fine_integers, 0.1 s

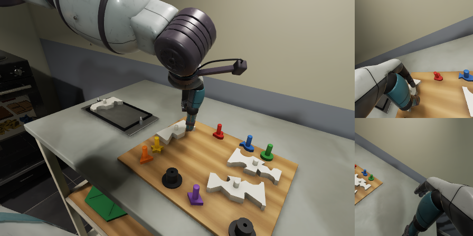R 383 -623 231, 0 0 -100, 94 -34 0, 119, tips 21 -14 152, 30 130 154, 6 130 155. L 622 -189 88, 1 0 -100, -97 -24 -1, 13, tips 21 -34 153, 23 -81 155, 8 -54 93. Camera 175 -281 362, 83 24 -51, 29 -96 3
38307,-62277,23123,25745,17999,92,11900,2134,-1362,15190,2992,12963,15359,579,13029,15450,62194,-18929,8772,-24701,19335,-79,1311,2140,-3424,15293,2302,-8127,15461,832,-5424,9252

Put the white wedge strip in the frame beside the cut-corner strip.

38321,-62311,23097,25749,18003,116,11900,2125,-1353,15192,2996,12954,15362,572,13023,15453,60689,-24229,8776,-22916,21450,-152,1327,2126,-3445,15289,2298,-8182,15461,801,-5447,9238
